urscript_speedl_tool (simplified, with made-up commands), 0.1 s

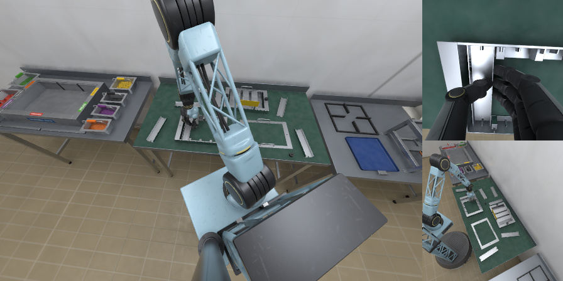R -140 808 625, -1 100 0, 99 1 -10, 0, tips 0 -11 176, 30 9 178, 0 9 178, -30 9 178. Base. Camera 837, 0 86 51, 100 0 0

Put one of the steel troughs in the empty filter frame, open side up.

speedl(in_tool([0.000, 0.000, 0.000, 0.00, 0.00, 0.00]), a=5)
rq_move(255)
set_thumb([0.000, -0.109, 0.049])
set_index([0.000, 0.063, 0.024])
set_middle([0.000, 0.073, 0.028])
set_ring([0.000, 0.064, 0.027])
set_base([0.000, 0.000, 0.00])
